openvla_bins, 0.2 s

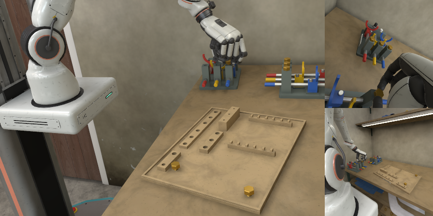R 252 -164 1322, 12 89 44, 76 20 -62, 5, tips 24 47 154, 26 84 156, 9 63 90, -14 61 79, -31 60 72. Base. Camera 541, -13 -90 -42

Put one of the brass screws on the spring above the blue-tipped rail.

127 127 129 137 191 160 0 128 128 128 128 128 128 128 128 128 128 128 128 128 128 128 128 128 128
